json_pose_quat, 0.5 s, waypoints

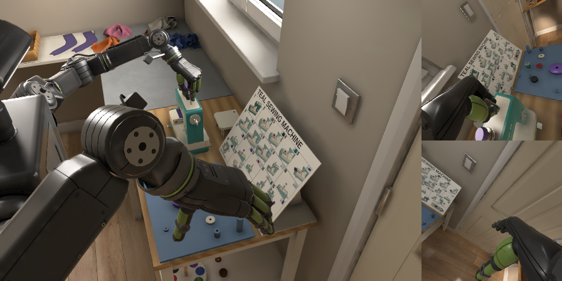R 360 -334 511, 0 0 -100, 100 0 0, 96, tips 15 -12 123, 21 106 124, 4 106 125, -13 107 122, -28 104 102. L 500 409 237, 5 -8 -100, -71 70 -9, 0, tips 16 -36 124, 16 -55 127, 7 -45 63, -10 -43 56, -22 -42 51. Base. Camera 261 -632 930, 22 73 -64, 96 -30 -1
{"right": {"position": [0.360, -0.334, 0.511], "rotation": [0.001, -0.708, -0.707, 0.000], "gripper": 0.096, "thumb": [0.015, -0.012, 0.123], "index": [0.021, 0.106, 0.124], "middle": [0.004, 0.106, 0.125], "ring": [-0.013, 0.107, 0.122], "little": [-0.028, 0.104, 0.102]}, "left": {"position": [0.500, 0.409, 0.237], "rotation": [0.010, -0.386, 0.921, -0.045], "gripper": 0.000, "thumb": [0.016, -0.036, 0.124], "index": [0.016, -0.055, 0.127], "middle": [0.007, -0.045, 0.063], "ring": [-0.010, -0.043, 0.056], "little": [-0.022, -0.042, 0.051]}, "base": [0.000, 0.000, 0.000]}

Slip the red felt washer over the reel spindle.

{"right": {"position": [0.360, -0.335, 0.511], "rotation": [0.002, -0.708, -0.707, 0.000]}, "left": {"position": [0.501, 0.409, 0.238], "gripper": 0.008, "thumb": [0.015, -0.032, 0.124], "index": [0.016, -0.063, 0.126], "middle": [0.007, -0.042, 0.071], "ring": [-0.010, -0.041, 0.062], "little": [-0.021, -0.039, 0.056]}, "base": [0.000, -0.001, 0.000]}
